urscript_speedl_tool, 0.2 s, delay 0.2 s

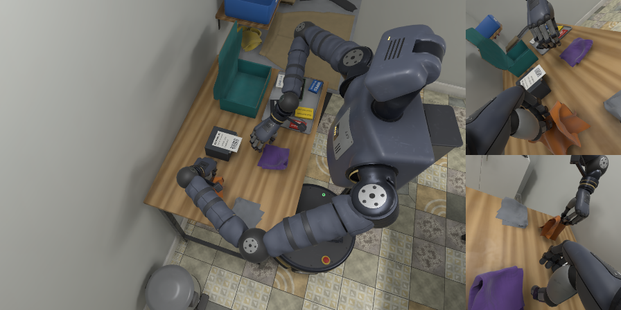R 118 1089 609, 0 100 0, -81 0 -58, 42, tips 15 18 124, 21 75 126, 4 75 125, -12 76 122, -27 78 109. L -103 1099 475, 0 100 -1, -41 0 -91, 0, tips 16 -37 125, 22 -52 125, 4 -52 126, -12 -47 122, -28 -49 109. Base. Camera 1217, -1 89 46, 100 1 0

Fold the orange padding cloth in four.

speedl(in_tool([0.000, 0.000, 0.000, 0.00, 0.00, 0.00]), a=5) # right
rq_move(141) # right
set_thumb([0.000, 0.000, 0.000]) # right
set_index([0.000, 0.000, 0.000]) # right
set_middle([0.000, 0.000, 0.000]) # right
set_ring([0.000, 0.000, 0.000]) # right
set_little([0.000, 0.000, 0.000]) # right
speedl(in_tool([0.033, -0.091, -0.044, 0.02, 0.01, -0.07]), a=5) # left
rq_move(255) # left
set_thumb([0.000, 0.000, 0.000]) # left
set_index([0.000, 0.000, 0.000]) # left
set_middle([0.000, 0.000, 0.000]) # left
set_ring([0.000, 0.000, 0.000]) # left
set_little([0.000, 0.000, 0.000]) # left
set_base([0.000, 0.000, 0.00])
